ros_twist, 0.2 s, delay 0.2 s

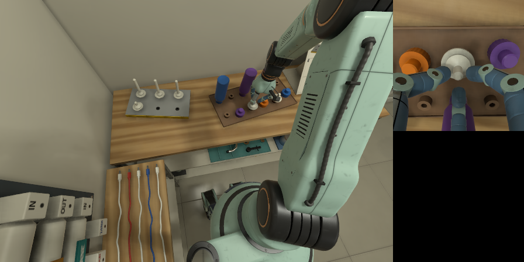R 419 -199 881, -1 1 -100, 43 91 1, 22, tips 0 -19 146, 16 9 146, -16 10 146. Base. Head -14 64. Camera 32 195 1507, 42 -11 -90, -25 -97 0

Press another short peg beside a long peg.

twist: {linear: {x: 0.000, y: 0.000, z: -0.014}, angular: {x: 0.00, y: 0.00, z: 0.00}}
gripper: {position: 0.022}
thumb: {thumb_x: 0.000, thumb_y: 0.000, thumb_z: 0.000}
index: {index_x: 0.000, index_y: 0.000, index_z: 0.000}
middle: {middle_x: 0.000, middle_y: 0.000, middle_z: 0.000}
cmd_vel: {linear: {x: 0.000, y: 0.000}, angular: {z: 0.00}}
head: {pan: 0.00, tilt: 0.00}
